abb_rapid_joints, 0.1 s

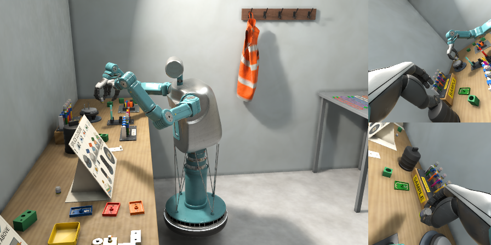R joints 96 36 -44 87 71 -94 11, 615 -206 1061, 0 1 -100, 87 50 0, 17, tips 15 31 125, 22 63 126, 4 62 125. L joints 95 46 -23 76 104 -90 -27, 575 280 1188, 24 -43 -87, -44 75 -50, 33, tips 15 -23 125, 21 -71 125, 4 -71 126. Torso joints 196. Base. Camera 656 2179 1639, -24 -92 -31, -97 25 0
T_ROB_R: MoveAbsJ [95.7,35.9,-44.0,86.9,70.6,-94.4,11.1], vmax, fine, tool0;
T_ROB_R: g_MoveTo 16.6;
T_ROB_R: Set_thumb [14.7,31.1,124.8];
T_ROB_R: Set_index [21.7,63.3,125.9];
T_ROB_R: Set_middle [4.2,62.0,125.2];
T_ROB_L: MoveAbsJ [94.8,46.4,-23.0,75.5,103.6,-89.7,-26.9], vmax, fine, tool0;
T_ROB_L: g_MoveTo 32.8;
T_ROB_L: Set_thumb [14.7,-23.1,124.6];
T_ROB_L: Set_index [20.9,-70.9,125.3];
T_ROB_L: Set_middle [3.8,-70.9,125.5];
Set_torso [195.8];
Set_base [0.0,0.0,0.0];

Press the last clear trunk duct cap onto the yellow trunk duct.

T_ROB_R: MoveAbsJ [95.9,35.7,-44.2,86.7,70.5,-94.7,11.0], vmax, fine, tool0;
T_ROB_R: g_MoveTo 2.1;
T_ROB_R: Set_thumb [15.7,42.0,121.9];
T_ROB_R: Set_index [21.1,55.9,123.9];
T_ROB_R: Set_middle [4.4,58.5,123.7];
T_ROB_L: MoveAbsJ [94.7,46.5,-22.9,75.5,103.6,-89.7,-27.0], vmax, fine, tool0;
T_ROB_L: g_MoveTo 32.9;
T_ROB_L: Set_thumb [14.9,-22.9,124.6];
T_ROB_L: Set_index [20.9,-71.0,125.3];
Set_base [-5.8,51.3,-2.4];
